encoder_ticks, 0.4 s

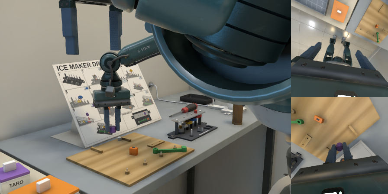R joints 89 36 -112 70 -82 69 76, 557 -257 923, 0 0 -100, 68 74 0, 21. L joints 112 29 -84 112 -65 98 -94, 347 65 1200, 0 0 -100, 0 -100 0, 110. Torso joints 474. Base. Camera -16 507 1226, 50 -84 -21, -86 -51 -1
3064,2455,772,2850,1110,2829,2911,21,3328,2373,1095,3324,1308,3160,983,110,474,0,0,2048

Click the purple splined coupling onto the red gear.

3110,2580,780,2947,1095,2865,2650,0,3328,2373,1095,3324,1307,3160,983,110,474,0,0,2048
